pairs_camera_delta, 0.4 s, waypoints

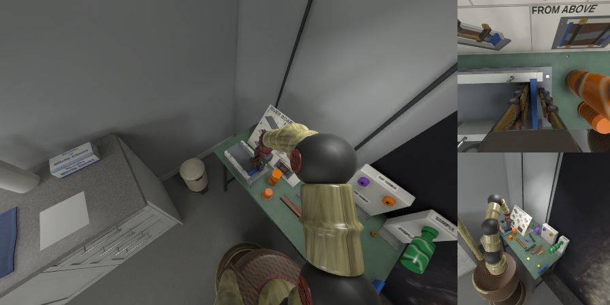R 184 93 941, 0 55 84, 61 66 -44, 24. Base. Camera 877, 0 -55 -84

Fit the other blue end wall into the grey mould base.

position x=+0 y=-6 z=-9 | base forward=+0 left=+0 turn_left=+0.0
